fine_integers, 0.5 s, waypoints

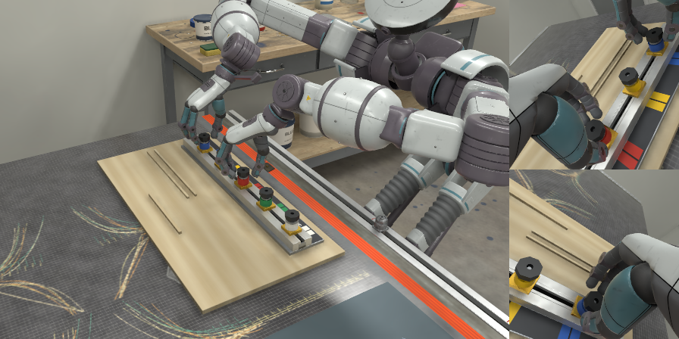R 691 -204 91, 3 -3 -100, 100 -7 3, 37, tips 21 29 153, 34 87 154, 9 87 155. L 691 16 88, 1 -1 -100, -83 56 -2, 37, tips 21 -29 153, 34 -87 154, 9 -87 154. Base. Camera 1296 1041 806, -45 -73 -52, -85 52 1
69110,-20354,9064,22676,21173,68,3733,2091,2915,15302,3388,8680,15445,933,8696,15452,69143,1553,8839,-14727,27689,-306,3728,2122,-2915,15339,3418,-8663,15445,873,-8703,15436,0,0,0

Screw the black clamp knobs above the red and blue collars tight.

69176,-20629,9064,13280,28318,518,3812,2103,2929,15304,3383,8661,15444,938,8685,15453,69166,1385,8922,-25170,18289,-245,3720,2116,-2937,15339,3418,-8670,15443,873,-8693,15440,-11,44,-2
